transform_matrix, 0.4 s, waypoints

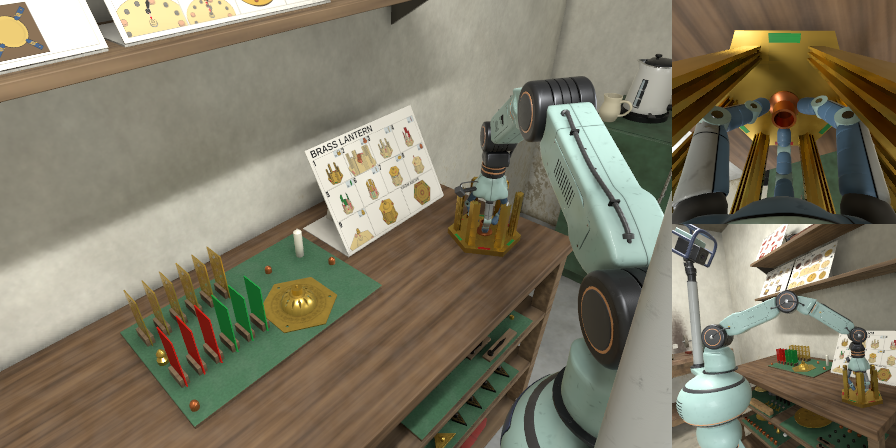R 446 -461 848, -1 0 -100, 54 -84 -1, 37, tips 0 -27 146, 23 13 146, -23 14 146. Base. Camera -53 526 1587, 61 -55 -57, -69 -72 -5
matrix: 0.845 0.535 -0.013 0.446 0.535 -0.845 0.004 -0.461 -0.009 -0.011 -1.000 0.848; gripper: 0.037; thumb: 0.000 -0.027 0.146; index: 0.023 0.013 0.146; middle: -0.023 0.014 0.146
base: 0.000 0.000 0.000

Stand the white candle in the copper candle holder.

matrix: 0.845 0.535 -0.013 0.446 0.535 -0.845 0.004 -0.461 -0.009 -0.011 -1.000 0.869; thumb: 0.000 -0.026 0.146
